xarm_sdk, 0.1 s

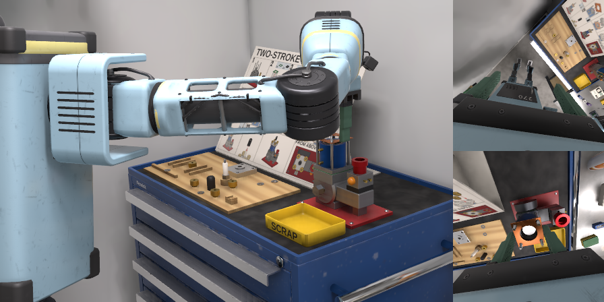R 366 -546 161, -1 1 -100, -56 -83 0, 57. L 361 -10 478, 0 0 -100, 0 -100 0, 110. Base. Camera -996 -889 558, 88 37 -29, 37 -93 -6
right.set_servo_cartesian([366.0, -545.7, 161.0, -179.8, 0.9, -33.9])
right.set_gripper_position(441)
left.set_servo_cartesian([360.6, -10.4, 477.9, -179.9, -0.2, 0.0])
left.set_gripper_position(850)
base.move(0.0, 0.0, 0.0)

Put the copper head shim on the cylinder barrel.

right.set_servo_cartesian([364.1, -544.5, 161.0, -179.7, 0.8, -33.8])
right.set_gripper_position(346)
left.set_servo_cartesian([360.8, -10.5, 477.9, -179.9, -0.2, 0.0])
base.move(0.1, 0.0, 0.0)
